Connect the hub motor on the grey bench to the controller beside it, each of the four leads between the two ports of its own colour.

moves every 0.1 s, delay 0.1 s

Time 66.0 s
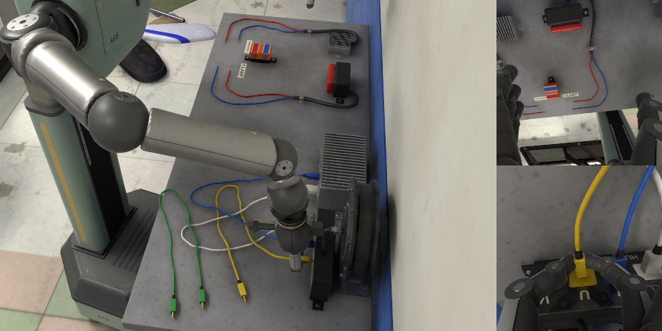C548 R529754409518598503512494599005t500488643i523603628m500511645r477603628e446654409 L546682567501600500465500406126t500576645i523426647m500426647r477426647e488604616

R511497500
R512496500
hold
Rr500501498
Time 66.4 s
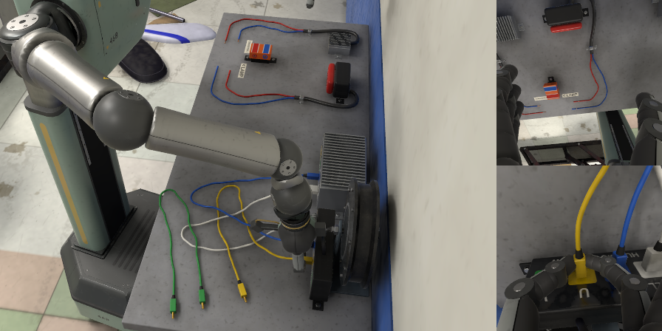C548 R531754409518598504512494599005t500489643i523603628m500512645r477604628e448655410 L546682567501600500465500406126t500576645i523426647m500426647r477426647e488604616

R509496501
Rr500502497
R508496501r500504496
R503497501
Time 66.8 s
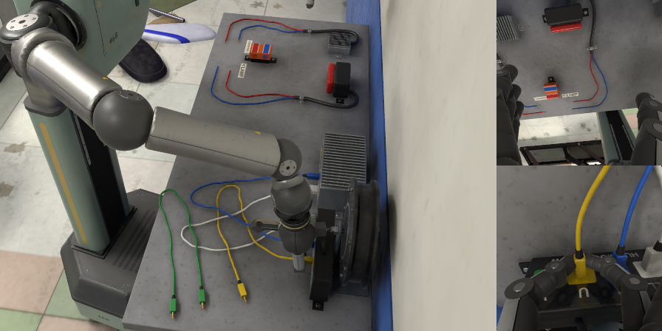C548 R531754409518598504511494599005t500489643i523603628m500512645r477603629e448655410 L546682567501600500465500406126t500576645i523426647m500426647r477426647e488604616

R498497502
R497497502r500499500
Rr500502498
hold
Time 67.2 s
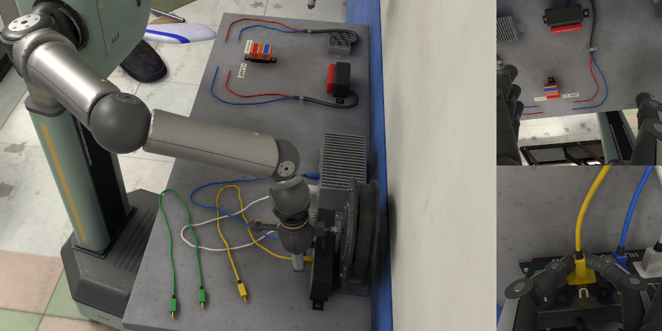C548 R531754409519598503512494599005t500488643i523603628m500511645r477603628e447655409 L547683567500600500465500406126t500576645i523426647m500426647r477426647e488604616

hold
Rt500528483m500457469r500503497
R499497501t500510495m500483492r500499500
R499497501t500499500m500499500r500498502
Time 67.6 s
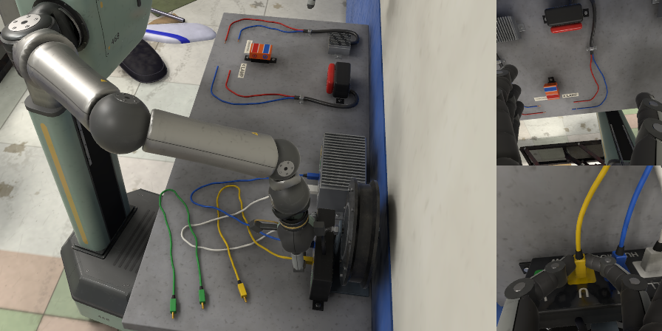C548 R531754409519598503512494599006t500488643i523603628m500512645r477605626e446654408 L547682567500600500465500406126t500576645i523426647m500426647r477426647e488604616

R499497501m500500499r500499501
R496494501m500500499r500503498
R493490501500501500500t500500499m500500499r500499501
R485486500500506501500t500498500m500501500
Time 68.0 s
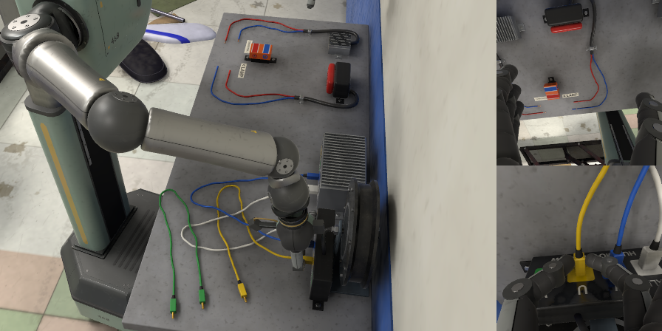C548 R530752409519598503512494599010t500486644i523603628m500514646r477605627e446654408 L547682567500600500465500406126t500576645i523426647m500426647r477426647e488604616

R477484498499511501500t500498500m500502500
R473487496499519501500t500496501m500503501e483491490
R472492494499526502500t500496501i500499500m500503501r500499501
R473496493499529503500t500496501m500503501
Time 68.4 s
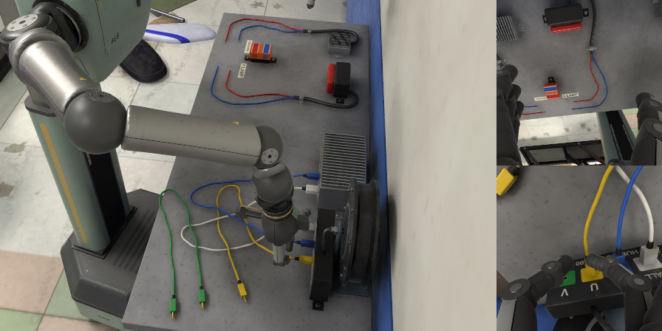C548 R521747408518598498533495594014t500484644i523603629m500516646r477604628e438650404 L547682567500600500465500406126t500576645i523426647m500426647r477426647e488604616

R475499493500530503500t500497501
R476501493500530503500i500501500
R476503493500531503500
R477505493500530503500
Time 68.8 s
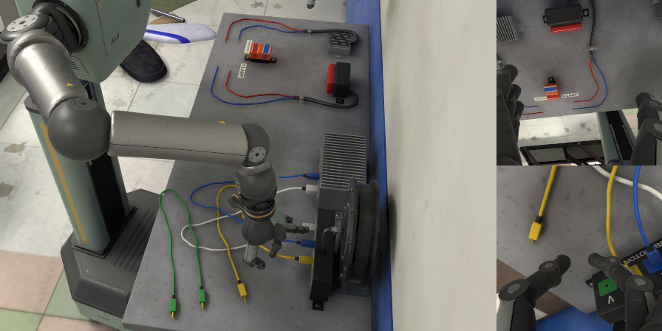C548 R510747404512599492571498570019t500481644i523603628m500518647r477603629e433651400 L547682567500600500465500406126t500576645i523426647m500426647r477426647e488604616

R477508494500528503500e498505498
R479510495501524502500e497503498
R481510496501520502500e496507497
R486509497500514501500e498508498
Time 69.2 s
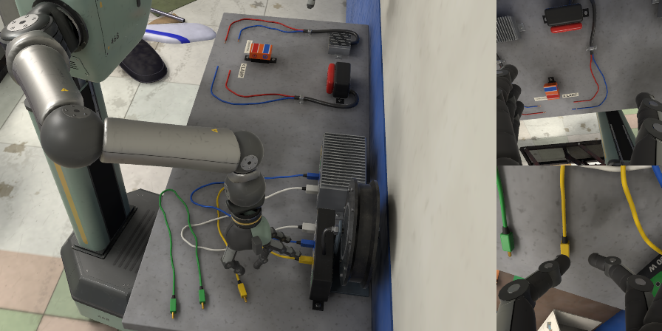C548 R501751401504599490593500537019t500481645i523603629m500518647r477603629e430653398 L547682567500600500465500406126t500576645i523426647m500426647r477426647e488604616

R491507498500508501500
R494503499
R498500500500501500500
hold
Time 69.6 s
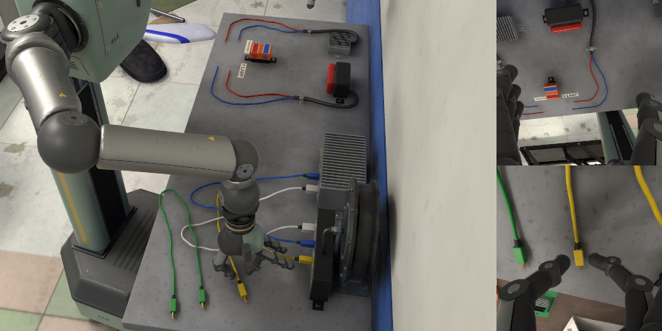C548 R497754400502599489596501527019t500481645i523603629m500518647r477603629e428655397 L547682567500600500465500406126t500576645i523426647m500426647r477426647e488604616

hold
R499501499
R499504498
R499508495500498500500
R500512493
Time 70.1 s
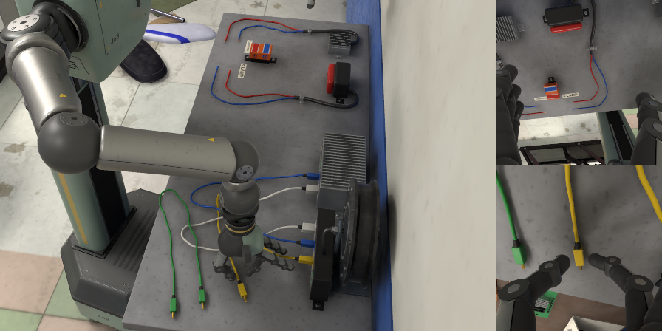C548 R497755399502599489596501527019t500481645i523603629m500518647r477603629e429655397 L547682567500600500465500406126t500576645i523426647m500426647r477426647e488604616

R499515494500498500500
R499516496
R498513498500499500500
R498509500i500495505
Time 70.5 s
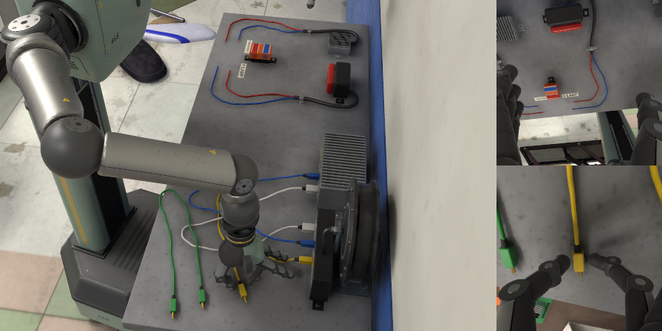C548 R498760397503599490595501530019t500481645i523607625m500518647r477603629e429658397 L547682567500600500465500406126t500576645i523426647m500426647r477426647e488604616

R499506500i500492507
Ri500490509
R498503500i500489510
Rt500499500i500488511
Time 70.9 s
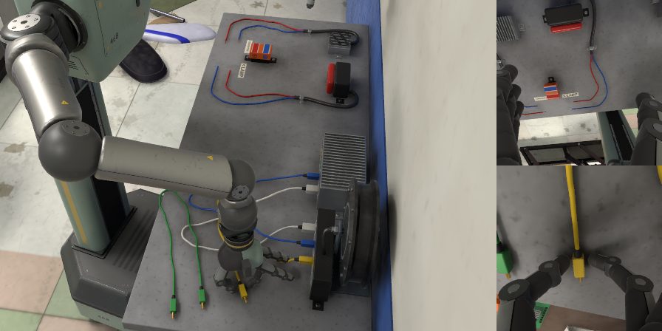C548 R498762397505599491595498531020t500480645i523608623m500518647r477603629e428659397 L547682567501600500465500406126t500576645i523426647m500426647r477426647e488604616

Rt500501500i500491508m500498500
Rt500504500i500494506m500495500
hold
Rt500504500i500495506m500495500
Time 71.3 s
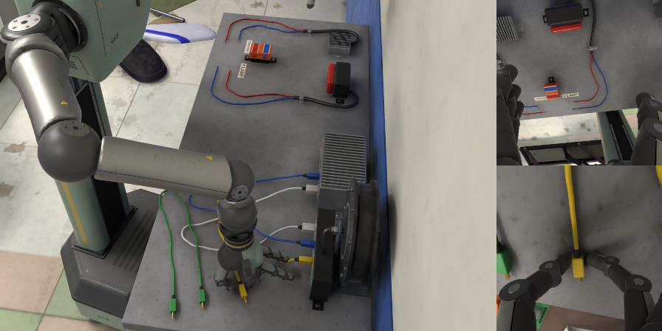C548 R498762397505599491595498531016t500482645i523609623m500515647r477603629e428659397 L547682568500600500465500406126t500576645i523426647m500426647r477426647e488604616

Rt500504500m500495500
Rt500504500m500495500
Rt500501500m500498499
Rt500517493i500492507m500475487r500498502
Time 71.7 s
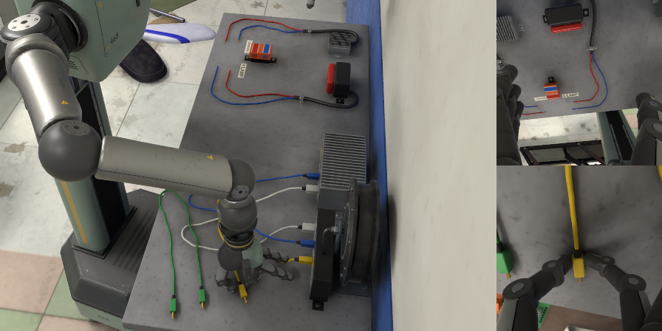C548 R498762397504599491595499531010t500484645i523608623m500512647r477603629e428659397 L547682568500600500465500406126t500576645i523426647m500426647r477426647e488604616

Rt500532482i500491508m500456467r500495504
Rt500540471i500491509m500447449r500492506
Ri500490509m500448450r500493505
Rt500538472i500490509r500494505
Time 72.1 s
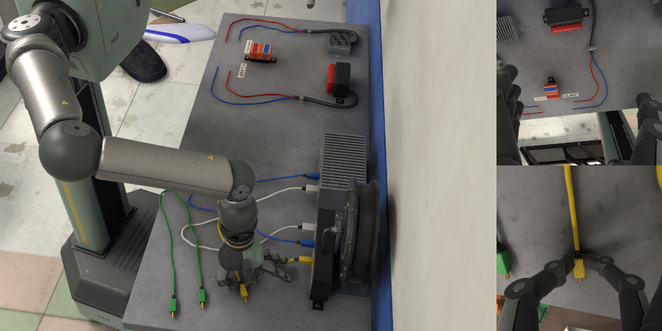C548 R498762397505599491595499531005t500487644i523605627m500510646r477596634e428659397 L547682567500600500465500406126t500576645i523426647m500426647r477426647e488604616

Rt500537473i500492507r500493504
Rr500493504
Rr500493504
Ri500493506r500493504
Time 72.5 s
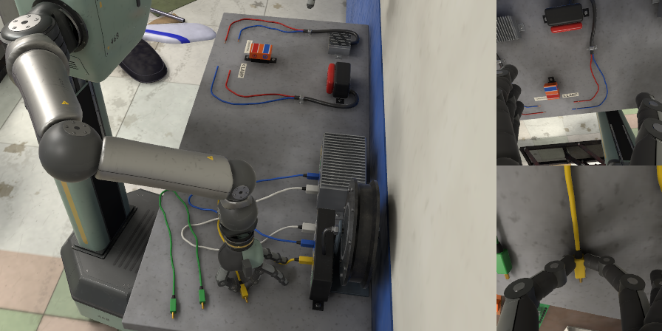C548 R498762397504599491595499531005t500488643i523606626m500510646r477588639e428659397 L547682568500600500465500406126t500576645i523426647m500426647r477426647e488604616

hold
Ri500494505r500493504
Rr500494503
Ri500498502r500507496
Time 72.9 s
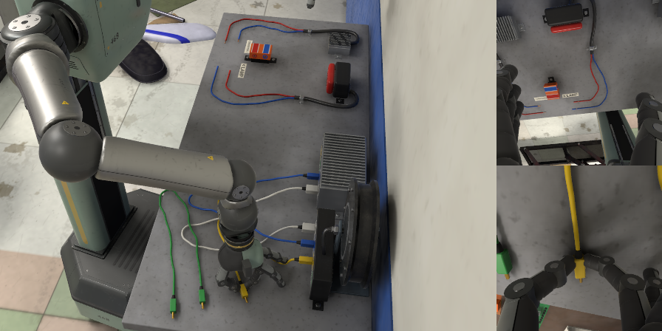C548 R498762397504599491595499531005t500488643i523606625m500511646r477581643e428659397 L547682568500600500465500406126t500576645i523426647m500426647r477426647e488604616

Rr500520486
Ri500497503r500522485
Rr500516488
hold
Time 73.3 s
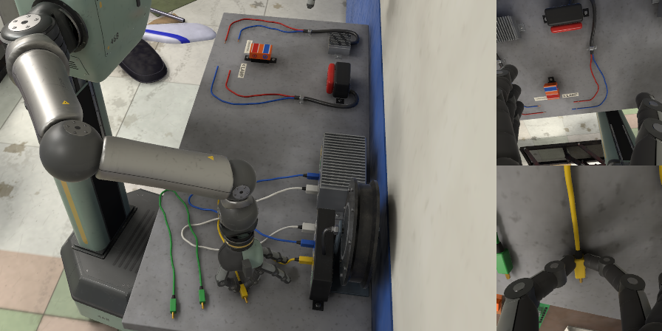C548 R498762397504599490595499531005t500488643i523607625m500511646r477599632e428659397 L547682567500600500465500406126t500576645i523426647m500426647r477426647e488604616

hold
hold
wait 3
R499497502
R500491505
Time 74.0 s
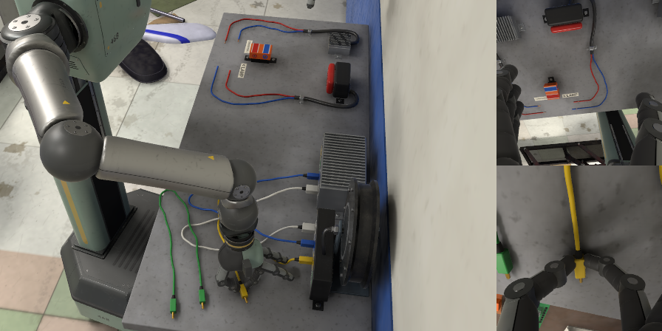C548 R498762397504599490595499531005t500488643i523607625m500510646r477603628e428659397 L547682567500600500465500406126t500576645i523426647m500426647r477426647e488604616

R503482515
R508475526
R512472539500497500500e517485510
R514472549500492500500e520481513
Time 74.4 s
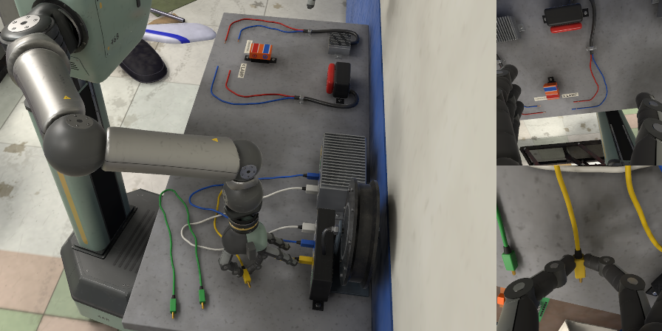C548 R500754404503599490595500531005t500488643i523604628m500510646r477603628e430657398 L547682567500600500465500406126t500576645i523426647m500426647r477426647e488604616

R515474554500487500500e523476517
R515478555500483500500e526480520
R516482556501479499500e526485521
R517486557501477499500e526489522
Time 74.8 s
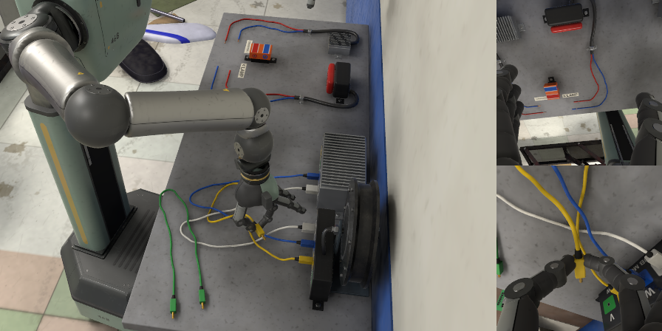C548 R507744428506599491586500551005t500488643i523604628m500510646r477603628e439647405 L547682568500600500465500406126t500576645i523426647m500426647r477426647e488604616

R517491558501476499500e528494524
R518496558502475499500e529498526
R518501558502475499500e529500528
R519504558502475499500e530501532
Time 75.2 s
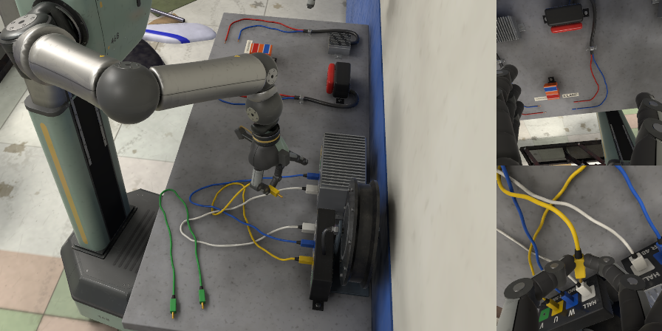C548 R515741453509599495562498579005t500488643i523604628m500510646r477603628e450644415 L547682567500600500465500406126t500576645i523426647m500426647r477426647e488604616

R518507557502476499500
R519510557502477499500
R521513555501479499500
R523514550501482499500
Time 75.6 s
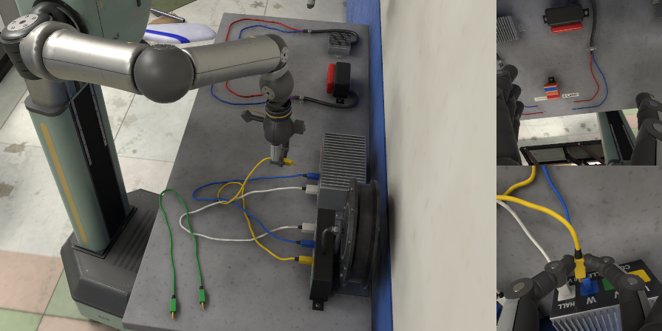C548 R523745479511599501531496595005t500488643i523604628m500510646r477603628e463645429 L547682568500600500465500406126t500576645i523426647m500426647r477426647e488604616

R523516540501487499500
R522516527501492499500
R517512512501496499500
R511508502
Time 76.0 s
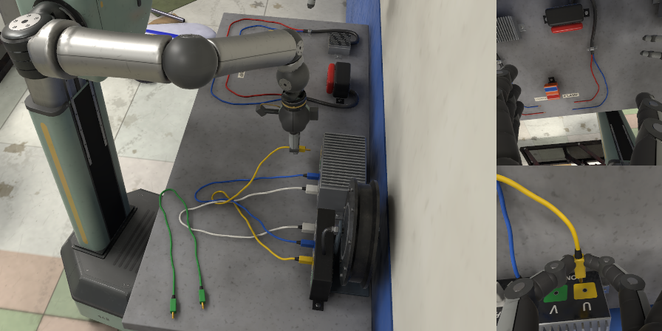C548 R533752494511599503513495599005t500488643i523604628m500510646r477603628e472651446 L547683568500600500465500406126t500576645i523426647m500426647r477426647e488604616

R505503498
hold
hold
hold
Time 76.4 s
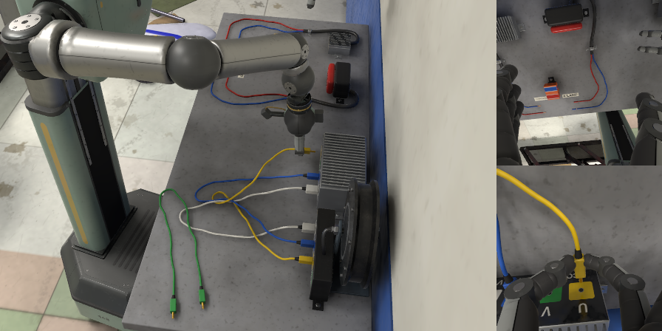C548 R535754494511599504513494599005t500488643i523604628m500510646r477603628e473653448 L547682568500600500465500406126t500576645i523426647m500426647r477426647e488604616

hold
hold
hold
R498499499
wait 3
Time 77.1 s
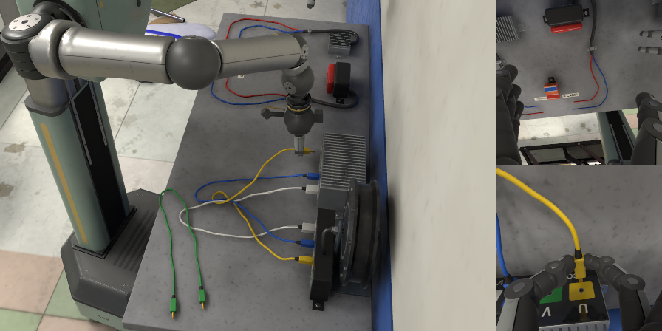C548 R535754494511599504513494599005t500488643i523604628m500510646r477603628e473653448 L547682568500600500465500406126t500576645i523426647m500426647r477426647e488604616

R501499499
R503499498500500499500
R504500498499499498500
R504500498
R504499499500500499500
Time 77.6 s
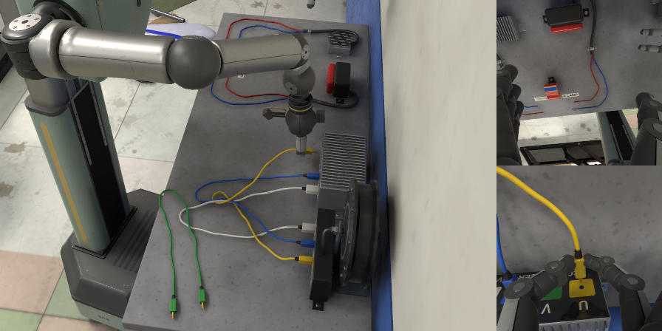C548 R537754494513599504512495599005t500488643i523604628m500510646r477603628e473654448 L547682568500600500465500406126t500576645i523426647m500426647r477426647e488604616

R504499499
R504499499
R504499498
R504499498
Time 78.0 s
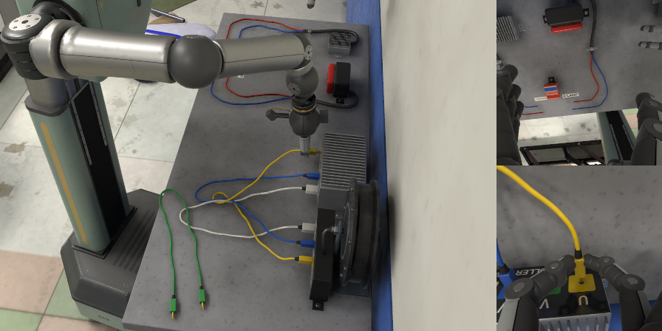C548 R539754493513599504512495599005t500488643i523604628m500510646r477603628e474654450 L547682568500600500465500406126t500576645i523426647m500426647r477426647e488604616

R505499498
R506499498
R506499498
R507498497
